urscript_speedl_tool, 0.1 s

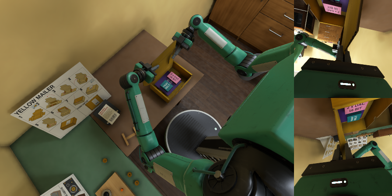R 109 720 486, -59 51 -62, 72 -3 -70, 14. L 12 672 390, 60 50 63, -72 1 69, 3. Base. Camera 1694, -5 95 30, 100 6 0

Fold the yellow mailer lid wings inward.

speedl(in_tool([-0.020, -0.001, 0.031, 0.00, 0.00, 0.00]), a=5) # right
rq_move(254) # right
speedl(in_tool([0.000, 0.000, 0.000, 0.00, 0.00, 0.00]), a=5) # left
rq_move(254) # left
set_base([0.000, 0.000, 0.00])
